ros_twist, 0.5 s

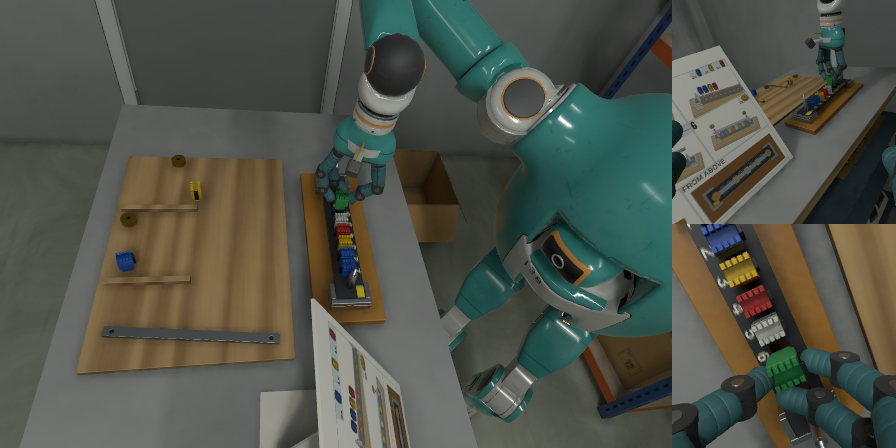R 344 -340 937, 9 -6 -99, 53 -84 10, 8, tips 0 -15 145, 12 19 147, -12 2 142. L 419 159 1069, 15 -97 -20, -96 -9 -28, 126, tips 0 75 145, 12 -74 147, -12 -74 147. Base. Camera 731 -62 1439, -51 -37 -78, -72 68 15

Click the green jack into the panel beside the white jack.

right_twist: {linear: {x: 0.000, y: 0.000, z: -0.015}, angular: {x: 0.01, y: 0.00, z: 0.00}}
right_gripper: {position: 0.000}
right_thumb: {thumb_x: 0.000, thumb_y: 0.000, thumb_z: 0.000}
right_index: {index_x: 0.000, index_y: 0.000, index_z: 0.000}
right_middle: {middle_x: 0.000, middle_y: 0.000, middle_z: 0.000}
left_twist: {linear: {x: 0.000, y: 0.000, z: 0.000}, angular: {x: 0.00, y: 0.00, z: 0.00}}
left_gripper: {position: 0.126}
left_thumb: {thumb_x: 0.000, thumb_y: 0.000, thumb_z: 0.000}
left_index: {index_x: 0.000, index_y: 0.000, index_z: 0.000}
left_middle: {middle_x: 0.000, middle_y: 0.000, middle_z: 0.000}
cmd_vel: {linear: {x: 0.000, y: 0.000}, angular: {z: 0.000}}
